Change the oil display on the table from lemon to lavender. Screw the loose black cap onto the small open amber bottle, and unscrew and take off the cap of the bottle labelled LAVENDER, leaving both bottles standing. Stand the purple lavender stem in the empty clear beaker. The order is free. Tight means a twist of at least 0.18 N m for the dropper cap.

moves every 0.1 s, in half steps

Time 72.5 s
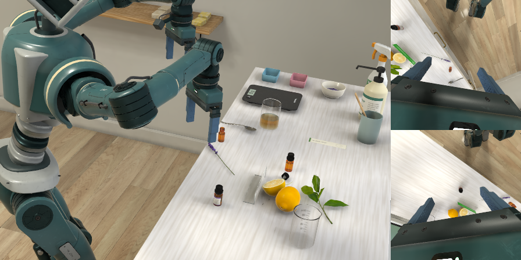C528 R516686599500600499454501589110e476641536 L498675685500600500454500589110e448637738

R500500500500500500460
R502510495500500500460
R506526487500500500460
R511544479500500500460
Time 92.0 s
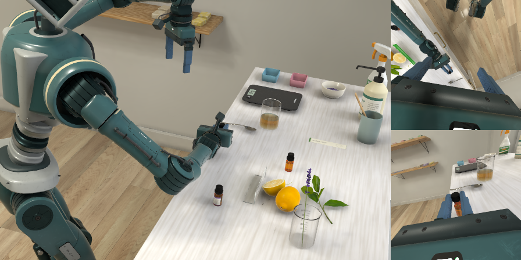C528 R541737708530512595596498470020e501714587 L498675684500600500454500589110e448637738

hold
R500510500
R500498500
R502496499
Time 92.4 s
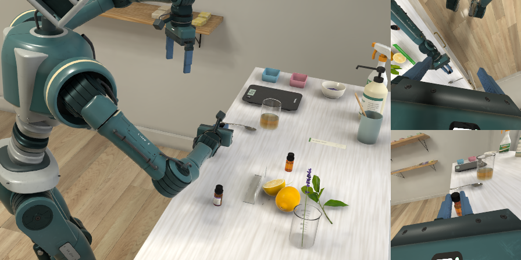C528 R541737708529515594596498471020e499716587 L498675685500600500454500589110e448637738

R503496497
hold
hold
hold
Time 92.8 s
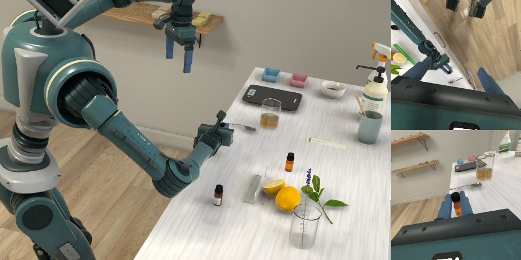C528 R541737708529515594596498471020e499716587 L498675685500600500454500589110e448637738

R500502500
R500506500
R500510500
R500512500
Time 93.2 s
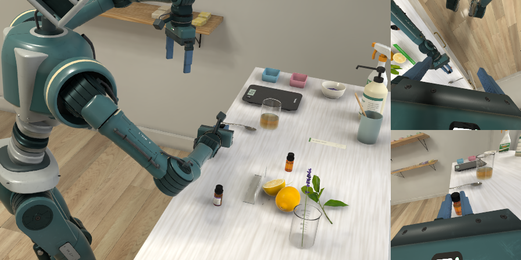C528 R541738708529515594596498471020e500715587 L498675685500600500454500589110e448637738

R500512500
R500510500
hold
hold
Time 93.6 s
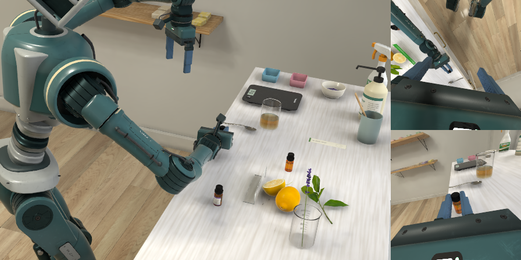C528 R542740708529515594596498471020e501714587 L498675685500600500454500589110e448637738

hold
hold
R500502500500500500516
hold
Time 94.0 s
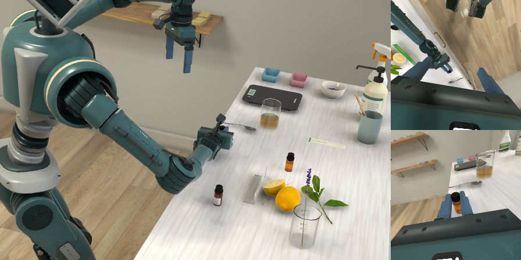C528 R542740708529515594596498471020e501713587 L498675685500600500454500589110e448637738

hold
hold
hold
hold
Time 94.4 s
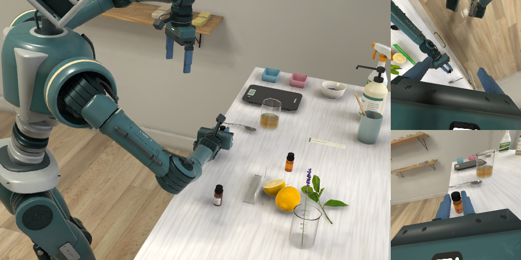C528 R542740708529515594596498471025e501713587 L498675685500600500454500589110e448637738

hold
hold
R499494503
R501484502
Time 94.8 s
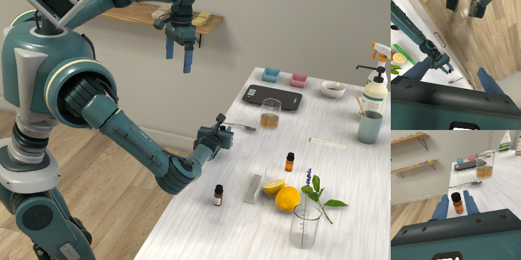C528 R541739708529515594596498471036e501714587 L498675685500600500454500589110e448637738

R499476503493498494500
R500470500483496483500
R500476500470490471500
R503486501455484455500
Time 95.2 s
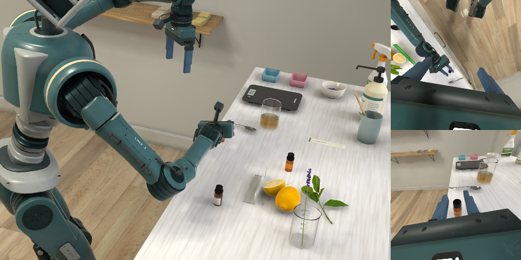C528 R541734708527526593595478478036e496720588 L498675685500600500454500589110e448637738

R503494503447478445500
R501500502442472443500
R501500502441466445500
R500500500442460449500
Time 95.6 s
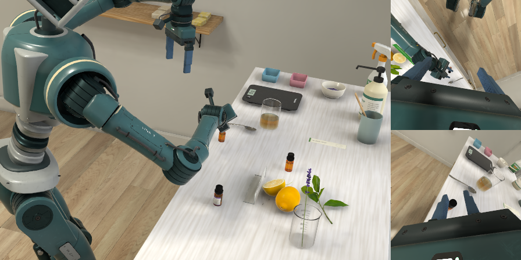C528 R541733709525550583581442511036e505709592 L498675685500600500454500589110e448637738

R500500500443456451500
R499500498445452457500
R499498498447446460500
R499498498447440462500
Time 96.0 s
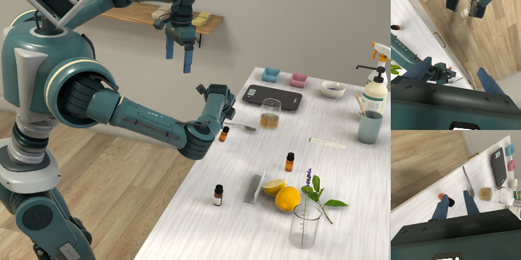C528 R542733708519574564545436562036e513694600 L498675685500600500454500589110e448637738

R499496498449436466500
R499496498449434472500
R499496496451432478500
R499494496454428481500
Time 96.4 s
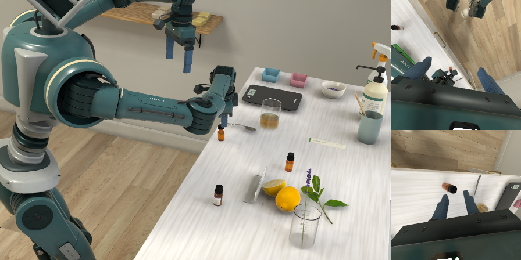C528 R541732707509593536487465593036e515683614 L498675685500600500454500589110e448637738

R499494496456426485500
R499494496456426491500
R499492496460430496500
R499494496468442499500
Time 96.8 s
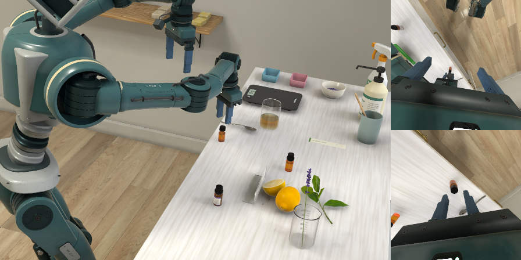C528 R541730707502600509439494579036e510675631 L498675685500600500454500589110e448637738

R499496498477458502500
R500498500487476500500
R500500500494488500500
R501500497
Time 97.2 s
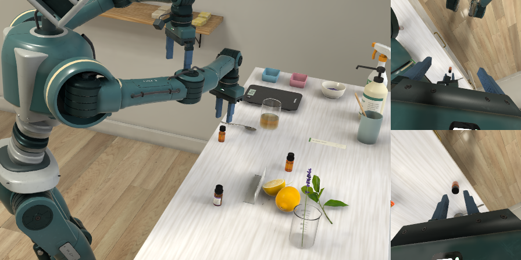C528 R541730706500600500426500568036e506673640 L498675685500600500454500589110e448637738

hold
hold
hold
R502514499
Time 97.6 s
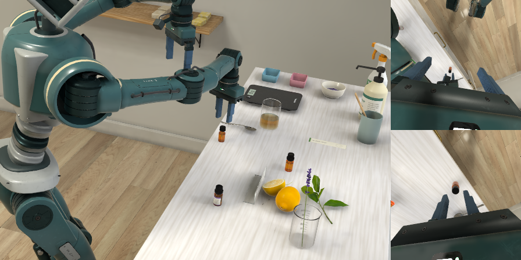C528 R541730706500600500426500568036e506673640 L498675685500600500454500589110e448637738

R502528499
R500540500
R500540500
R499532498
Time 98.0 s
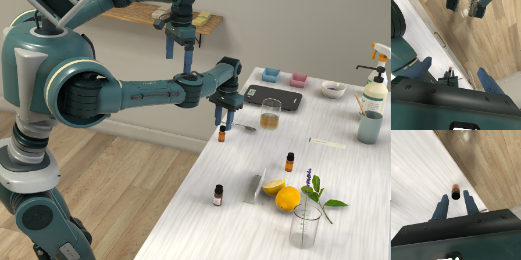C528 R541737706500600500427500568036e505677641 L498675685500600500454500589110e448637738

R499520498
R502508499
hold
hold
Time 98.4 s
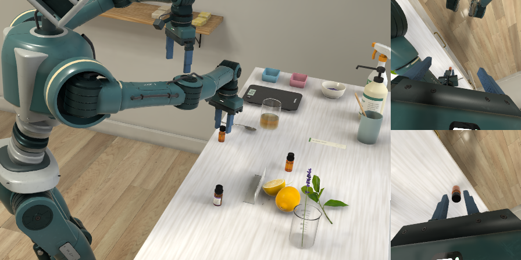C528 R541740706500600500427500568036e505678641 L498675685500600500454500589110e448637738

hold
R500500500500500500464 L500500500500500500460
L500500500500500500460
L500500500500500500460
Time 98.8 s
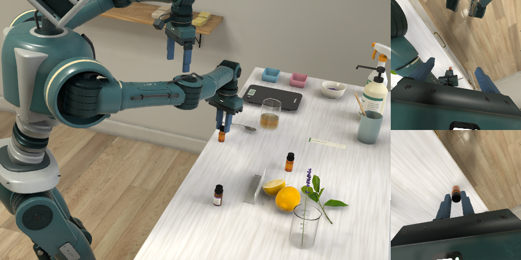C528 R541740706500600500427500568021e505678641 L498675685500600500454500589092e448637738

L500500500500500500460
L500500500500500500460
L500500500500500500465
hold
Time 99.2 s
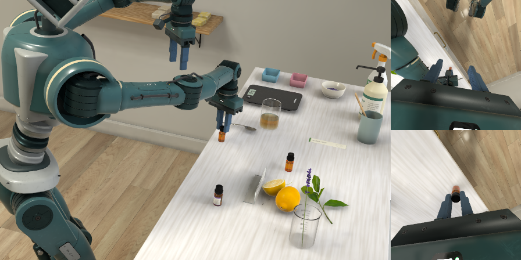C528 R541740706500600500427500568020e505678641 L498675685500600500454500589056e448637738

hold
hold
hold
R500502500500502500500
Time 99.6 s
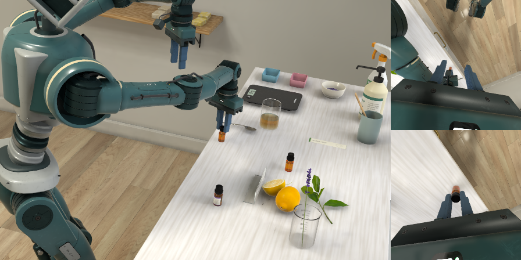C528 R541740706500600500427500568020e505678641 L498675685500600500454500589044e448637738

R500504500500508500500
R500506500500532500500
R500506500500564500500
R500506500500588500500
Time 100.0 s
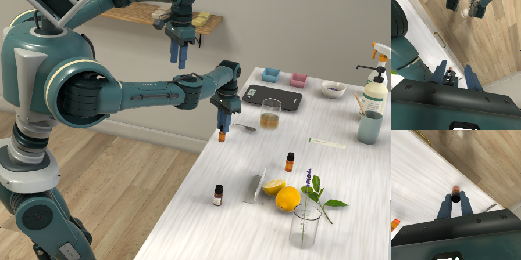C528 R541740706501600500453500588020e505678641 L498675685500600500454500589044e448637738

R500506500501602502500
R498506501501606502500
R498506501501606502500
R498506501501604502500
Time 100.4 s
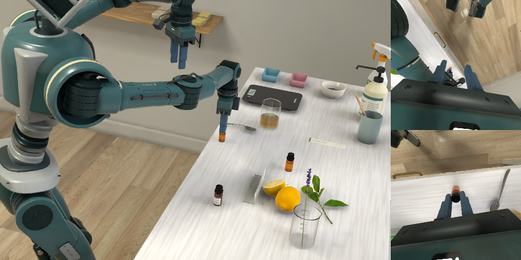C528 R541740706500600500519500598020e505679641 L498675685500600500454500589044e448637738

R498506501501606502500
R498506501500606500500
R498506501500608500500
R500506500501606502500
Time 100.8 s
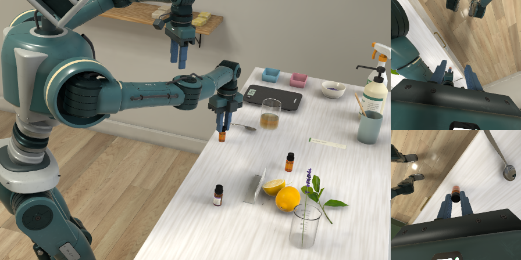C528 R541740706500600500588500547020e505679641 L498675685500600500454500589044e448637738

R500506500501606502500
R500506500500608500500
R498506501500606500500
R497506499500606500500
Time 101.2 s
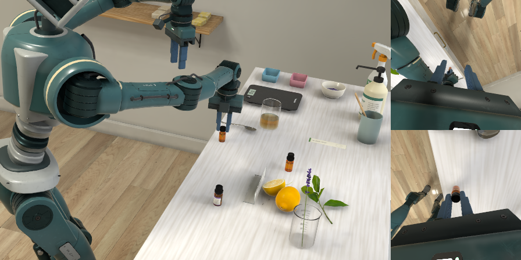C528 R541740706500600500595500470020e505679641 L498675685500600500454500589044e448637738

R497506499500606500500
R500506500501606502500
R500506500501606502500
R500506500500606500500
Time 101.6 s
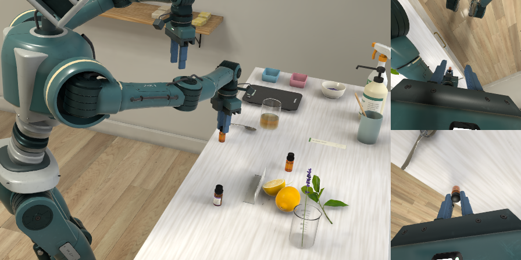C528 R541740706500600500546500411020e505679641 L498675685500600500454500589044e448637738

R498506501500606500500
R500506500501606502500
R500506500501606502500e498510501
R500506500500606500500
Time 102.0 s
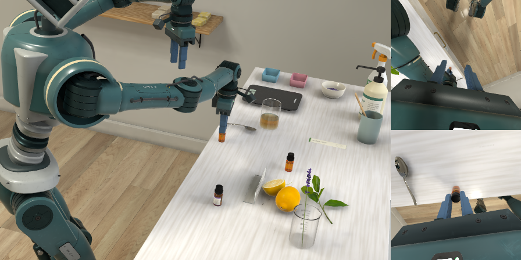C528 R541741706500600501469501405020e505680641 L498675685500600500454500589044e448637738

R500506500498606501500
R500506500501606502500
R500506500500606500500
R499506498498606501500
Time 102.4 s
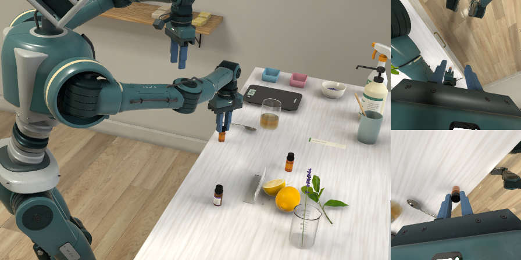C528 R541741706500600500411501455020e504681641 L498675685500600500454500589044e448637738

R499506498499606503500
R499506498501596502500
R499506498500576500500
R500502500498550501500
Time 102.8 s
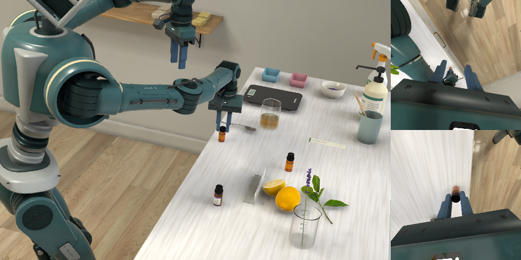C528 R541741706501600500401501517020e504682640 L498675685500600500454500589044e448637738

R500492500499522503500
R500480500500498500500
R500468500500480500500
R499470498500458500500 L498506507
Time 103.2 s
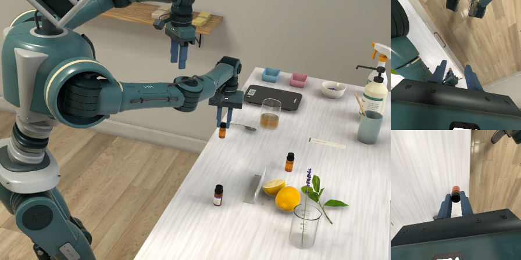C528 R541736706500600500401500511020e505680641 L498675685500600500454500589044e448637738

R498480501500430500500 L500518522
R500490500500414500500 L501536542
R498496501500406500500 L499554566
R500498500500402500500 L499566584
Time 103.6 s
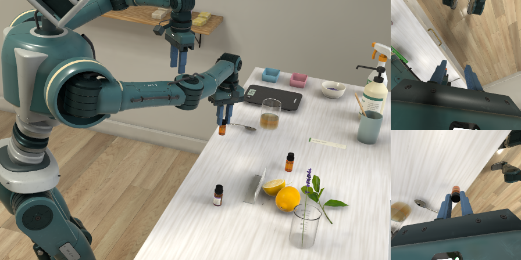C528 R541734706500600500415500448020e505678640 L498685696500600500454500589044e446642745

R498496501499402498500 L500572590
R498496501499404498500 L500574590e463540555
R500496500500404500500 L502572585497496499500e463536548
R500496500500402500500 L509568569489486493500
